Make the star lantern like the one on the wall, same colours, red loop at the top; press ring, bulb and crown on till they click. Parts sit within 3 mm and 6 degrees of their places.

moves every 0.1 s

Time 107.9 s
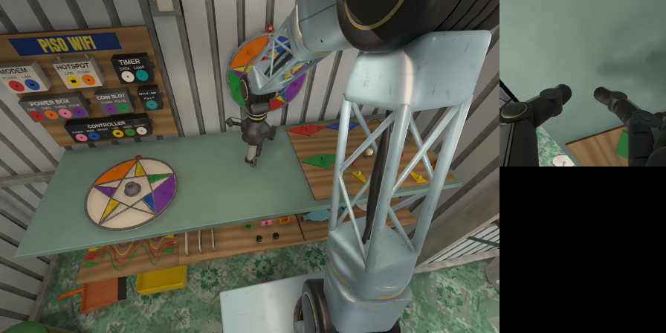C549 R514653399500600500532500595031t500472676i530624657m500526678r470616664e544510315

R555500515
R555500515r500505496
R555500515r500505496
R555500515500499499500r500505496
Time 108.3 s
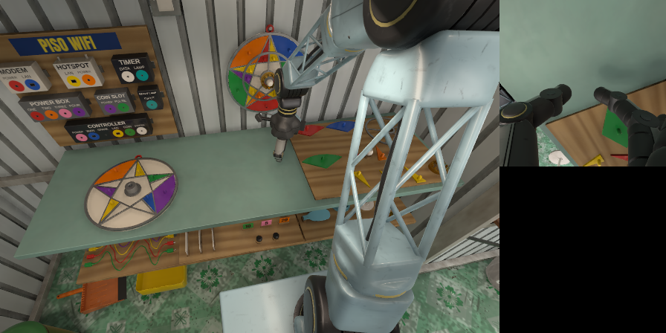C549 R538653406500600500532500595031t500472676i530625657m500526678r470621660e551511316

R554500514r500504496e520503507
R555500514r500503497
R556500515
R554502515500500500500
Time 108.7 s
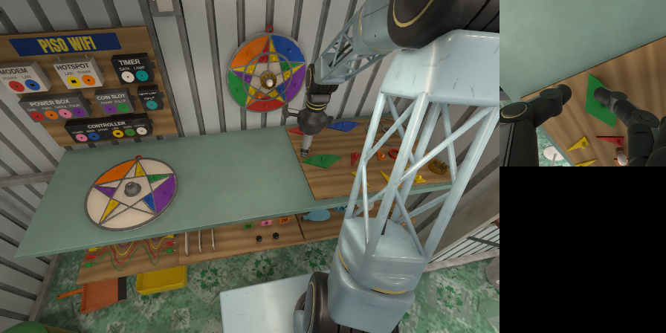C549 R561653412500600500531500595031t500472676i530625657m500526678r470624657e559513320

R553504515e511508513
R548512513e509510517
R539520511e509511520
R524523506e506510518
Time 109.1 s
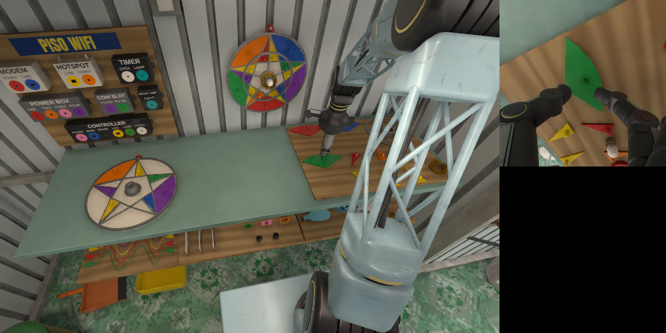C549 R581659417500600500531500595031t500472676i530625657m500526678r470625657e564517327

R508521502
R499513500
hold
R500500499
